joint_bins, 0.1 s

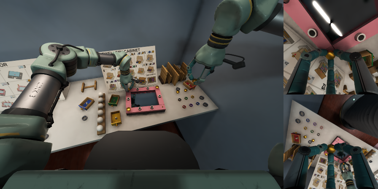R joints 115 50 -94 111 -110 121 98, 428 -246 1092, -2 2 -100, -23 97 2, 21, tips 0 -18 145, 16 10 144, -15 9 144. L joints 97 14 -120 70 -95 78 -150, 590 102 857, 0 0 -100, -100 -3 0, 20, tips 0 17 146, 16 -10 145, -16 -9 146. Torso joints 348. Base. Head 0 50. Camera 103 -1 1378, 64 0 -77, 0 -100 0

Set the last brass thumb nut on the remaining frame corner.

128 128 128 128 128 128 128 10 128 128 128 128 128 128 128 128 128 128 128 128 128 128 128 128 38 128 129 127 130 127 128 126 127 128 128 128 128 128 128 128
